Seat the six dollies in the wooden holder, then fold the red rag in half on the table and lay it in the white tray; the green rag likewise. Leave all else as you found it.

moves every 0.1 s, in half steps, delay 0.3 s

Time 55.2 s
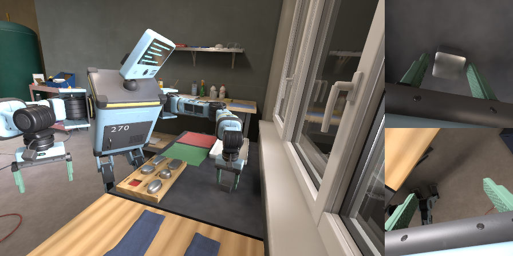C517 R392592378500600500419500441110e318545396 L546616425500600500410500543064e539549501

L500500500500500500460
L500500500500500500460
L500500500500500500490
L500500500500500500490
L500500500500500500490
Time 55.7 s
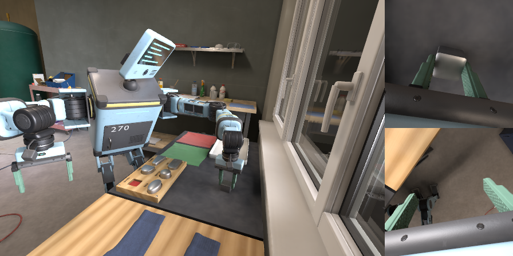C517 R392592378500600500419500441110e318545396 L546616425500600500410500543044e539549501

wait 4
L497462501
L491428500e502460505
L461418497498498499500e500452504
L428436497e497464501
L405462494500496500500e494480490
L393486496e491488487
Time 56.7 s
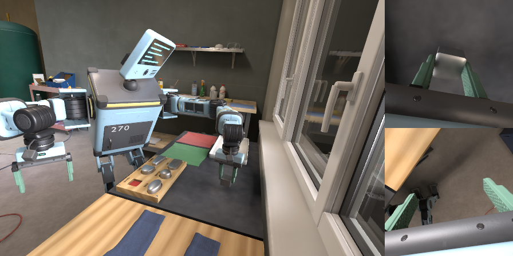C517 R392592378500600500419500441110e318545396 L542605425500600500410500543044e539543502

L389498496500496500500e486488478
L389498496500496500500
L389498496500496500500
L392496495500496500500
L392498495499496502500e471494459
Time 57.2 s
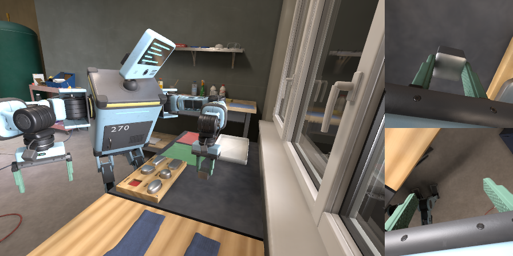C517 R392592378500600500419500441110e318545396 L517601424501600500408501540044e537539499

L390498494499496502500e463488453
L390498494500496500500
L392498495500496500500
L391498496500496500500
L391496496500496500500e443496448
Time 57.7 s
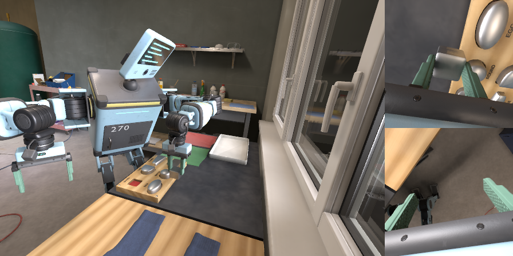C517 R392592378500600500419500441110e318545396 L484601422500600500407500536044e527537486

L389498496500496500500e439494451
L396502495e438496455
L418516496499498502500e448504464
L444532497499498502500
L471526500500498500500
